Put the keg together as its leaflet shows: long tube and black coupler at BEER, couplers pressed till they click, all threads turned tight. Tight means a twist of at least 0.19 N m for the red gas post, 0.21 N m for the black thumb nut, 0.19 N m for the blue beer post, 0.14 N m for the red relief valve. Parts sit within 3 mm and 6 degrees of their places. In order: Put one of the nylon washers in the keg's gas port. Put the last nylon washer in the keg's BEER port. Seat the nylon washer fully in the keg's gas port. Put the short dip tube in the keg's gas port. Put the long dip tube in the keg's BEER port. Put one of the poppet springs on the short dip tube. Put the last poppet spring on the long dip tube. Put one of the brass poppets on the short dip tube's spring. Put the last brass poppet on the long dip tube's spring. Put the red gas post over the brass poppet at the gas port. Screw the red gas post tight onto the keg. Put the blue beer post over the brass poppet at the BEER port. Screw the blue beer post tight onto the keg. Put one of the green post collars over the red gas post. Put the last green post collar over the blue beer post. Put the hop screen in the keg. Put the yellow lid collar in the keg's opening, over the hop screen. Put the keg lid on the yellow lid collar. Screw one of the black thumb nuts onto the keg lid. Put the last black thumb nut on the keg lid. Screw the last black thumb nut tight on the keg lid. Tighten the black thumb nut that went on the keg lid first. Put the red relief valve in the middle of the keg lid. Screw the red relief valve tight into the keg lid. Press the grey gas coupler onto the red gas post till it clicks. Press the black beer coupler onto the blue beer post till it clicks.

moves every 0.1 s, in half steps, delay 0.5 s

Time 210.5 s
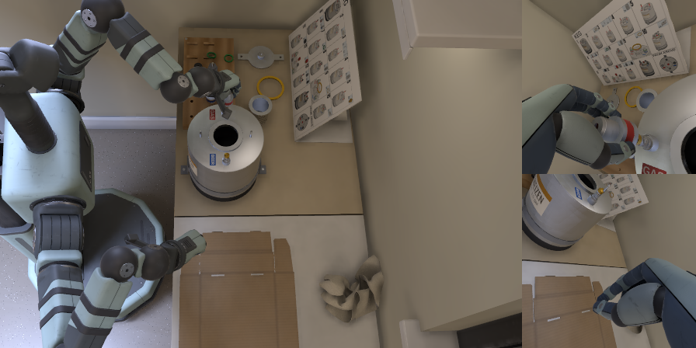C566 R483804332500600500574500567000t513537604i514546605m505537557r492535550e429775267 L503800437500600501439500421027t514483604i520444605m506444605r492464547e432731444

L495502497504500499500e496496478
L495502497e496498478
L496506501e500500488
L496508503e505502497
L496510503500500500500
L496510503
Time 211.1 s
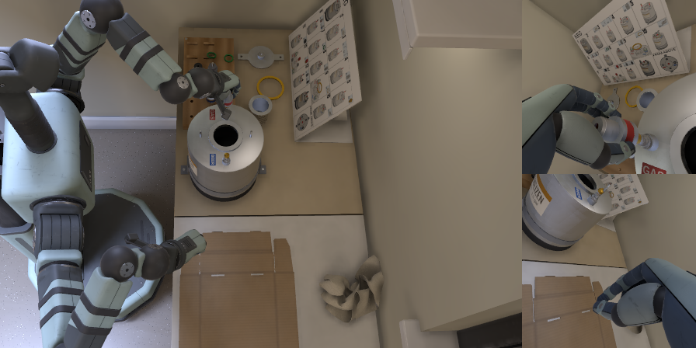C566 R483804333500600500574500567000t513537604i514546605m505537557r492535550e429775267 L503800436500600502439502421027t514483604i520444605m506444605r492464547e431730442

L498508500
L498508500
L496510501
L496510503
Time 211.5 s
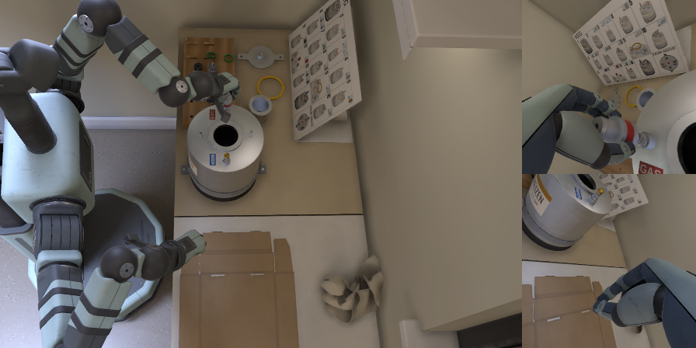C566 R482804333500600500574500567000t513537604i514546605m505537557r492535550e429775267 L503802436500600502439502421027t514483604i520444605m506444605r492464547e431730441

L496508503
L498508502
L498508502
L498510500
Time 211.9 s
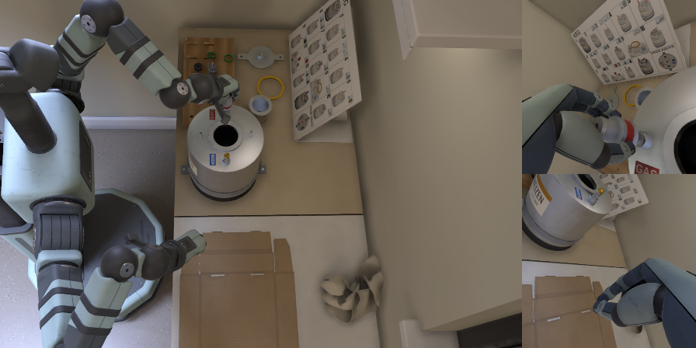C566 R482804332500600500574500567000t513537604i514546605m505537557r492535550e429775267 L503805436500600503439502421027t514483604i520444605m506444605r492464547e432730441

L496510501
L496510503
L496508503
L498508502
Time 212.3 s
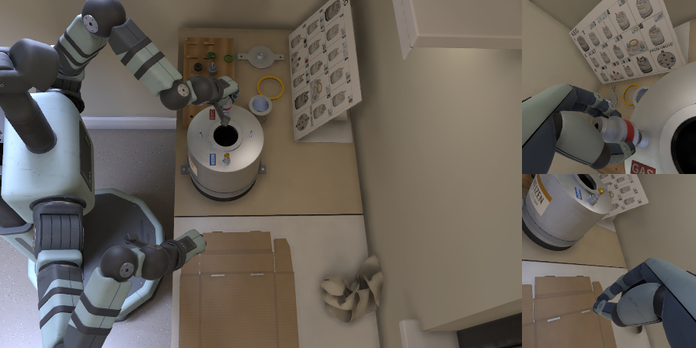C566 R482804333500600500574500567000t513537604i514546605m505537557r492535550e429775267 L503807436500600503439502421027t514483604i520444605m506444605r492464547e433731441

L498506500
L498504500
L496504503
L496504503
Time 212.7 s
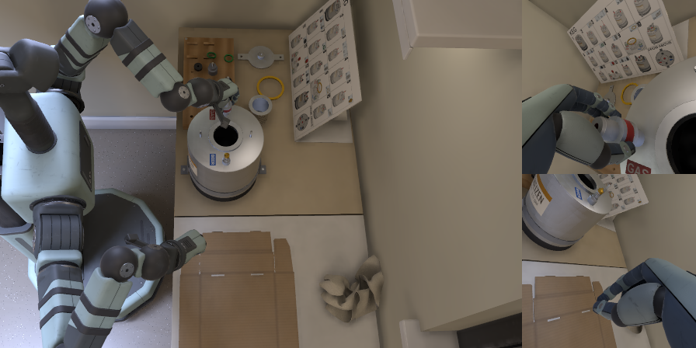C566 R482804332500600500574500567000t513537604i514546605m505537557r492535550e429775267 L503809436500600503439502421027t514483604i520444605m506444605r492464547e434732441

L496504503
L498506502
L498506502t500485497m500508497
L498506500
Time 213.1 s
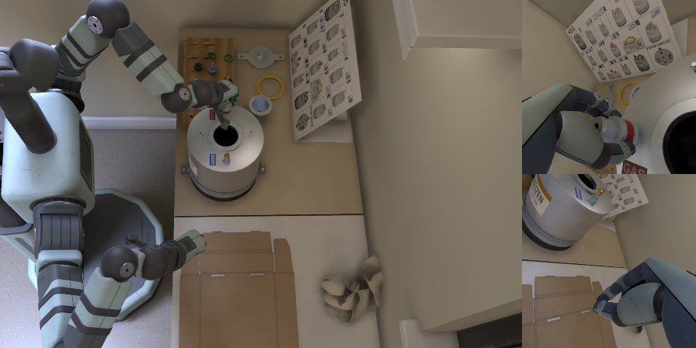C566 R483804332500600500574500567000t513537604i514546605m505537557r492535550e429775267 L503810436500600503439502421027t514483604i520444605m506444605r492464547e435732441

L496504501
hold
hold
L498500500500516500500
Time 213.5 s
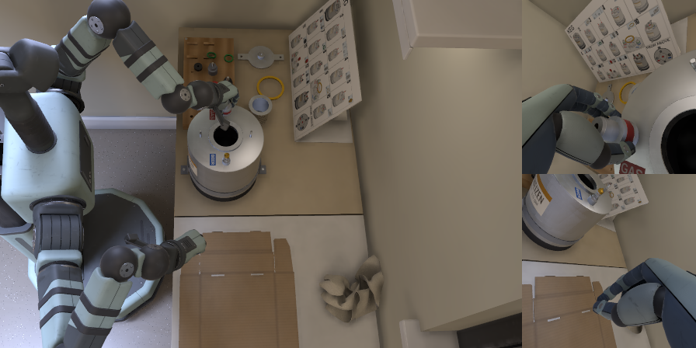C566 R482804333500600500574500567000t513537604i514546605m505537557r492535550e429775267 L503812436500600503439502421027t514483604i520444605m506444605r492464547e435732442

L498500500500534500500
L498500500498550500500
L498500500498564500500
L498502498498576500500
L497502496500584502500
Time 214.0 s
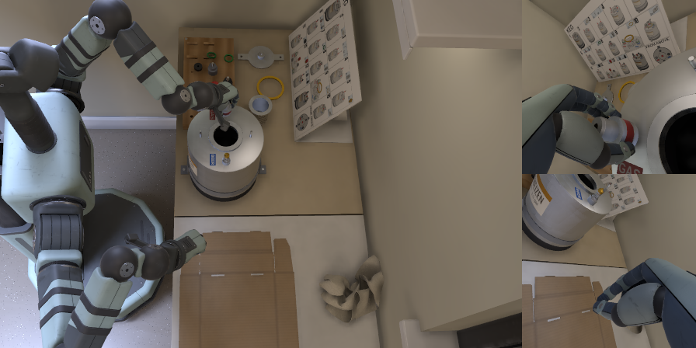C566 R482804333500600500574500567000t513537604i514546605m505537557r492535550e429775267 L503813436500600503439502421027t513483604i520444605m506444605r492464547e436733442

L497502496498590502500
L497502495498592500500
L497500495498590500500e486544591
L497500495498580500500
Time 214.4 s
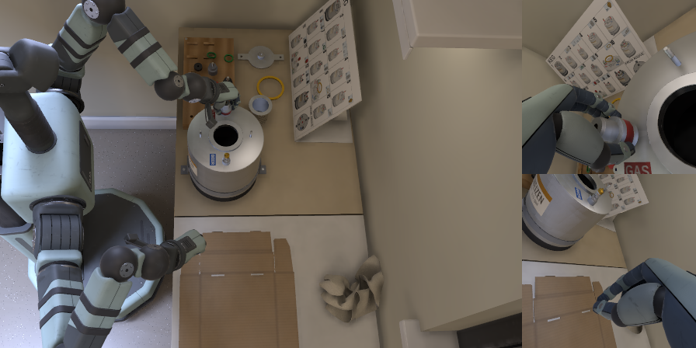C566 R482804333500600500574500567000t513537604i514546605m505537557r492535550e429775267 L503813436501600502415502447027t513483604i520444605m506444605r492464547e431731452

L497500495498550500500
L497500496500518500500t503484497
hold
hold
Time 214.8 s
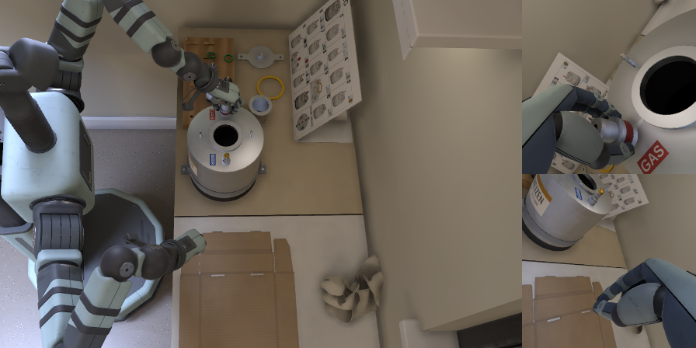C566 R482804333500600500574500567000t513537604i514546605m505537557r492535550e429775267 L503813436503600502402502518027t512483604i520445605m506443605r492464547e424737477

L498498498500500500500
hold
hold
hold
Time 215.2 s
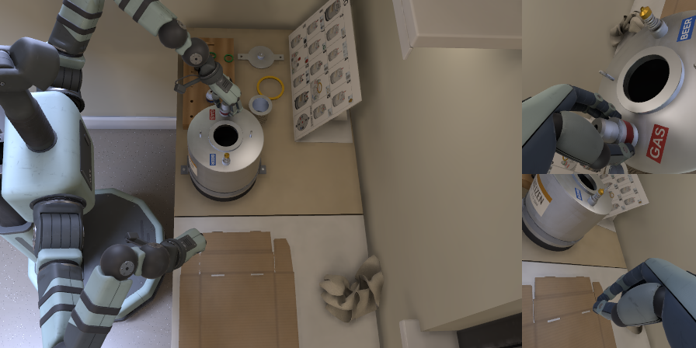C566 R482804333500600500574501567000t513537604i514546605m505537557r492535550e429775267 L503813436503600501411503546027t512484605i520445605m506444605r492464547e423740482

L498498498500500500500
hold
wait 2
Lt503485497i499505499m499507497
L497500496500498502500t501493499i499503500m500503499
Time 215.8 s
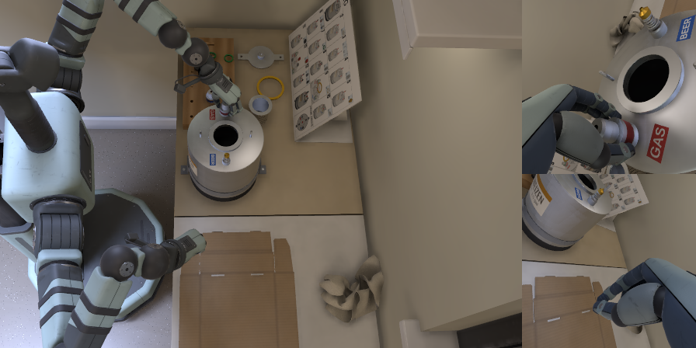C566 R482804333500600500574501567000t513537604i514546605m505537557r492535550e429775267 L503813436504600501412503547027t513484605i520445605m506444605r492464547e423740482

L497502495t499500500i500501500m501500500
L497502496498496502500t500501500i500499500m501499500
Lm500499500
L498500498500496502500t501500500i500498500m500499500
L498498500500494502500t501501500i500498500m500498500
L497494507500482502500t501504500i500494500m500494500r500500501
L496492511499470504500t501507500i500489500m500490500r500501504
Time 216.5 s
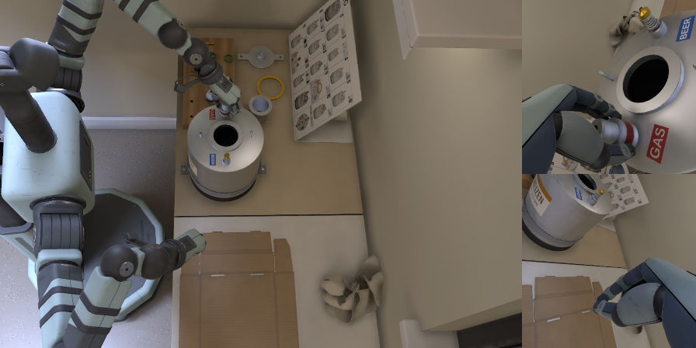C566 R482804333500600500574500567000t513537604i514546605m505537557r492535550e429775267 L503813436503600501411503546029t512486605i520445605m506443605r492464547e424740482

L503492505498478502500t500509500i500487500m499488500r500502505
L514494497500492500500t500509500i500487500m499488500r500502506
L521496494i500491500
L522496496t500502500m500495500r500500503
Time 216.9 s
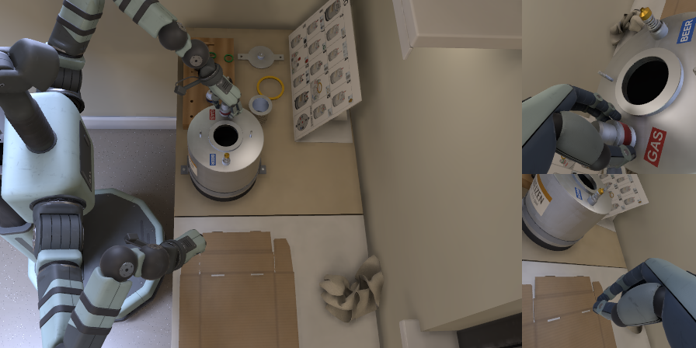C566 R482804333500600500574500567000t513537604i514546605m505537557r492535550e429775267 L503813435502600500410502544032t512487605i520443605m506442605r492464547e424740481

L517496505500500500500r500500502
L515496513t500497500i500499500
L519498514t499494500
L522498510t499493500
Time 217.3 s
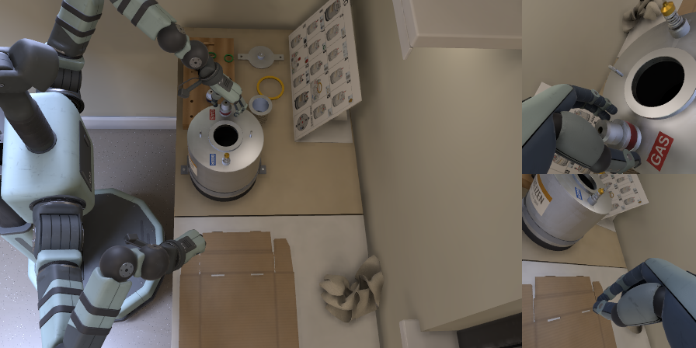C566 R482804333500600500574500567000t513537604i514546605m505537557r492535550e429775267 L505811436500600500405500531056t513496605i520428606m505428606r492466553e425738477

L524500499t499491500
L524498489t501490501
L516498480t504491501
L507498474t506492501
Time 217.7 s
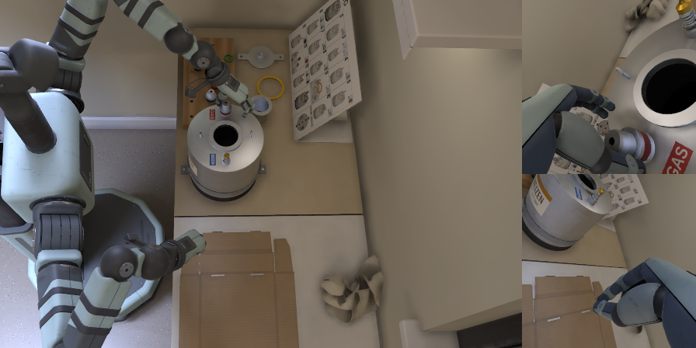C566 R482804333500600500574500567000t513537604i514546605m505537557r492535550e429775267 L508811436500600500405500531065t513502604i520425606m505424606r492466555e427738477

L498498472
L490500473t509498500
L481500477t509502500
L474500485t507506500
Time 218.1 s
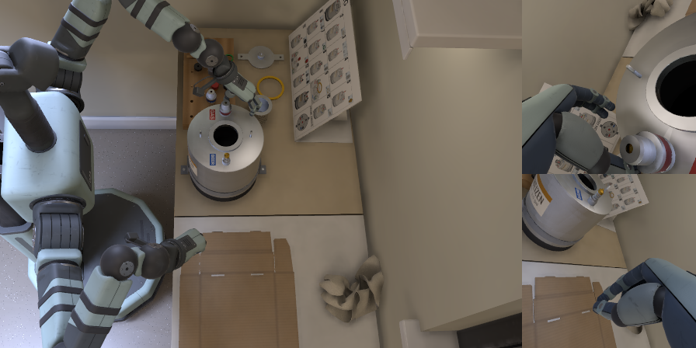C566 R483804333500600499574501567000t513537604i514546605m505537557r492535550e429775267 L514811437500600500405500531062t508499604i520425606m505424605r492466555e430739475

L471500498t503507500
L473500506t500508500
L476500513t498507500
L480500521t496508500
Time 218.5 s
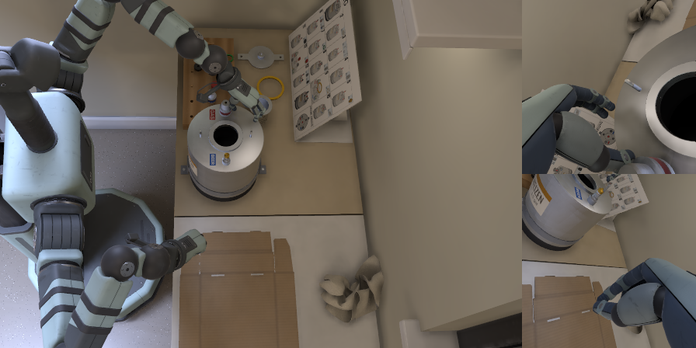C566 R483804333500600500574501567000t513537604i514546605m505537557r492535550e429775267 L515811432500600500405500531052t511489604i520425606m505424605r492466555e432739472

L487500525t495505500
L495500527t494503500
L505498525t493501500
L512498520t495498500
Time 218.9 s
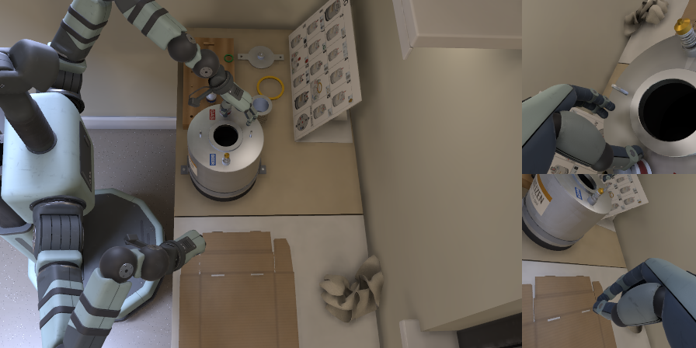C566 R482804332500600500574500567000t513537604i514546605m505537557r492535550e429775266 L510811430500600500405500531055t519492604i520425606m505424605r492466555e430737472

L519500512t496497500
L522500506t498495500
L522498497t500494500
L520498490t501493500
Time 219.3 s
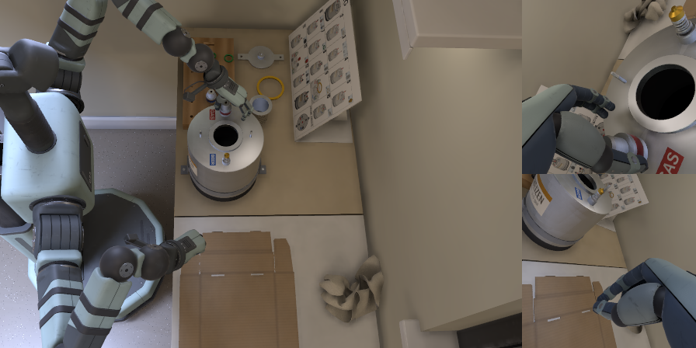C566 R482804333500600500574500567000t513537604i514546605m505537557r492535550e429775267 L507811435500600500405500530064t516501604i520425606m505424605r492466555e427738476

L514498481t503494501
L507500476t505495501
L499498474t507496501
L490500471t509497501
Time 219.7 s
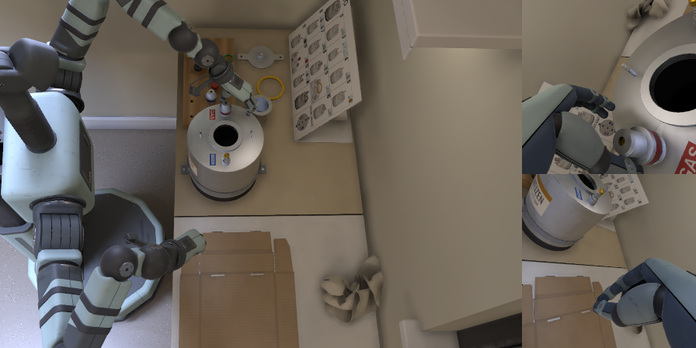C566 R482804333500600500574500567000t513537604i514546605m505537557r492535550e429775267 L512811438500600500405500530064t509501604i520425606m505424605r492466555e429739475

L479500476t510501501
L472500481t510504501e496498503
L468500492t509508500
L468502505t505510499
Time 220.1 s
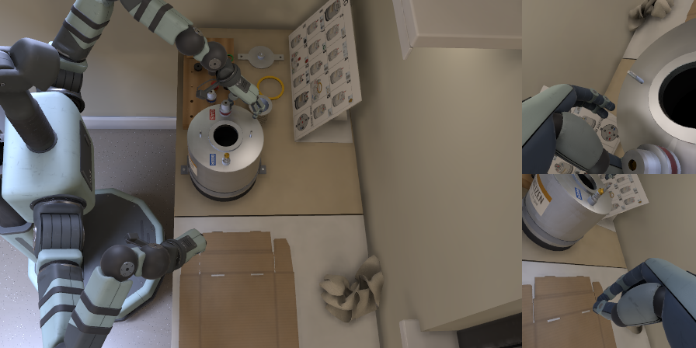C566 R483804333500600500574501567000t513537604i514546605m505537557r492535550e429775267 L515811435500600500405500531059t506496604i520425606m505424605r492466555e432739473

L472502514t502511499
L480500521t498509499
L488500523t496507500
L495500524t494504500
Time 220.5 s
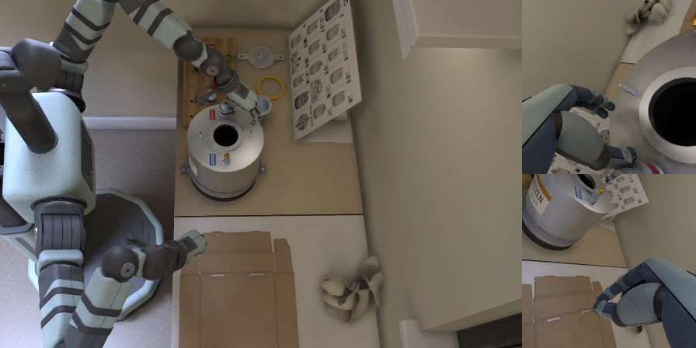C566 R483804332500600500574500567000t513537604i514546605m505537557r492535550e429775266 L513811430500600500405500531051t515488605i520425606m505424605r492466555e431738472

L503500524t494501500
L510498520t495498500
L517498515t496496500
L522500506t498495500
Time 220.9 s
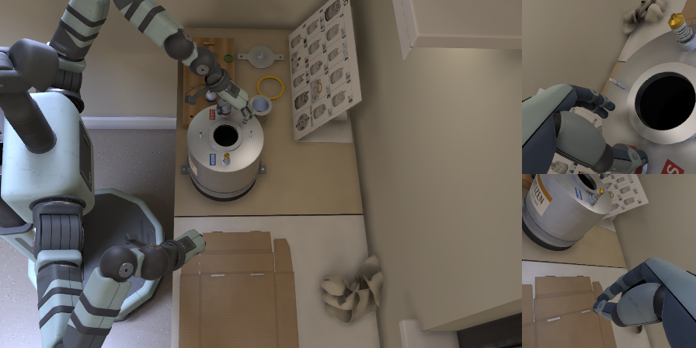C566 R482804333500600500574500567000t513537604i514546605m505537557r492535550e429775267 L508811433500600500405500531063t519500604i520425606m505424605r492466555e427738476

L524500497t499494500
L522498489t501494500
L516498480t503494501
L507498474t504495501
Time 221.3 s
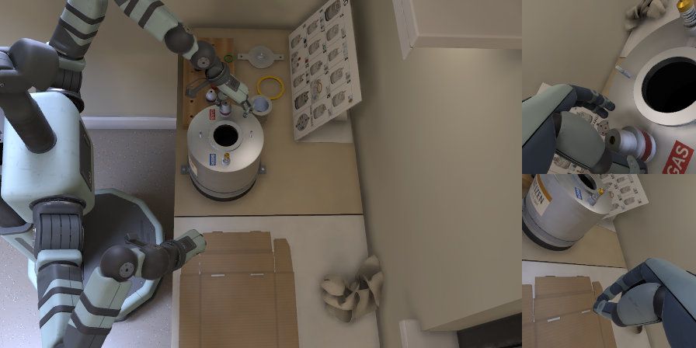C566 R482804333500600500574500567000t513537604i514546605m505537557r492535550e429775267 L509811437500600500405500530066t513503604i520425606m505424605r492466555e428739477

L498498472t506495501
L490500471t509497501
L479500476t510500501
L472500481t511504501
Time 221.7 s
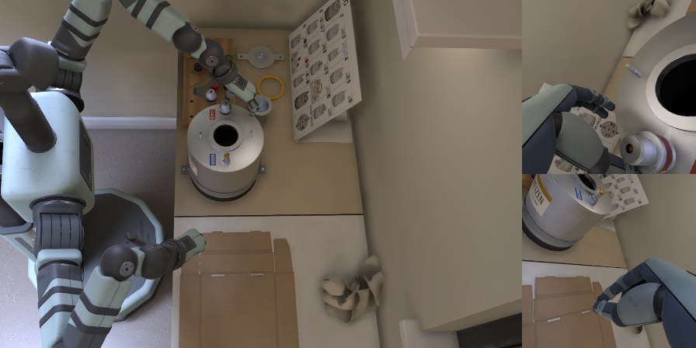C566 R482804333500600500574500567000t513537604i514546605m505537557r492535550e429775267 L514812438500600500405500531063t508500604i520425606m505424605r492466555e430740475

L468500492t509508500
L468500505t506511499
L472502514t501512499
L480502521t498509499
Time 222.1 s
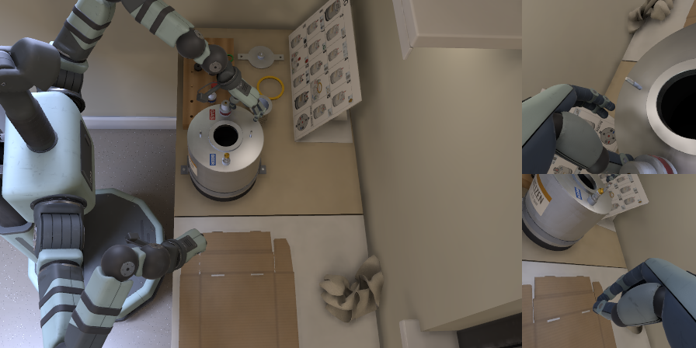C566 R483804333500600500574501567000t513537604i514546605m505537557r492535550e429775266 L515811432500600500405500531052t508489604i520425606m505424605r492466555e432739472

L488500523t496506500
L495500524t495503500
L504498522t494500500
L512498520t495498500
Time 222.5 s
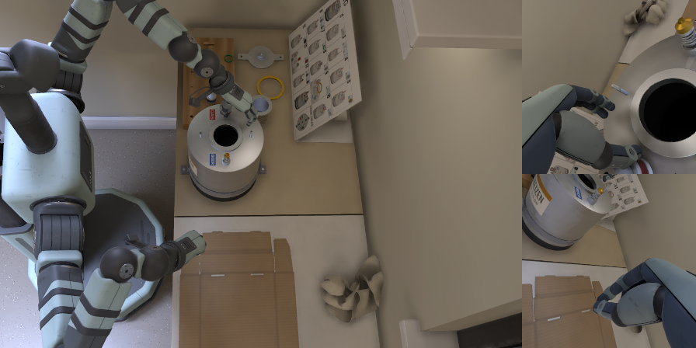C566 R482804332500600500574500567000t513537604i514546605m505537557r492535550e429775266 L509811430500600500405500531057t520494605i520425606m505424605r492466555e429738474

L517500515t496496500
L522500508t497495500
L524500497t498494500
L522498487t500494500
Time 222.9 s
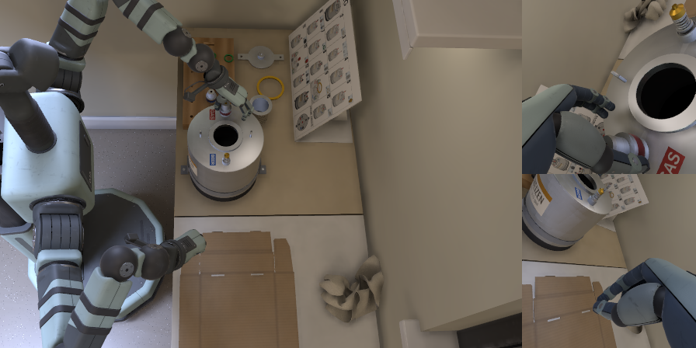C566 R482804333500600500574500567000t513537604i514546605m505537557r492535550e429775267 L508812435500600500405500530065t516502604i520425606m505424605r492466555e427738476

L514498479t502495501
L507498476t504495501
L501498484t506497501
Lt508498501
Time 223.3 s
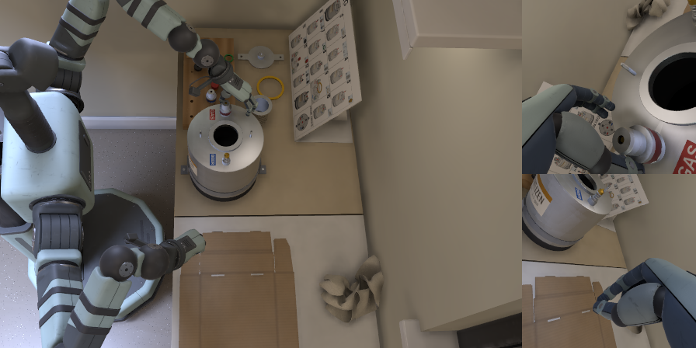C566 R482804333500600500574500567000t513537604i514546605m505537557r492535550e429775267 L511812438500600500405500530065t511502604i520425606m505424605r492466555e429739476

Lt509500501
L495500495t510501501
Lt510502500
Lt511503500
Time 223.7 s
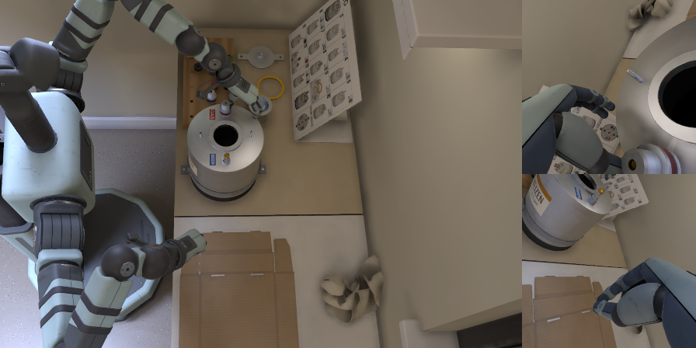C566 R483804333500600500574501567000t513537604i514546605m505537557r492535550e429775267 L515812436500600500405500530059t506496604i520425606m505424605r492466555e432739473

Lt510505500
Lt510506500
Lt509508500
Lt508509500
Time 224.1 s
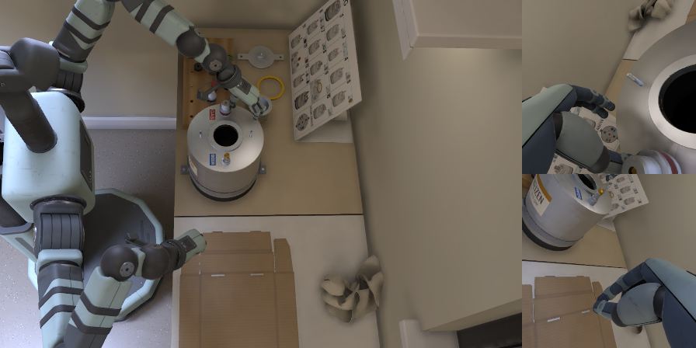C566 R483804333500600500574501567000t513537604i514546605m505537557r492535550e429775267 L516811435500600500405500531056t509493605i520425606m505424605r492466555e432739473

Lt507510499
Lt505511499
L488502490t504513499
L484500481t504514499
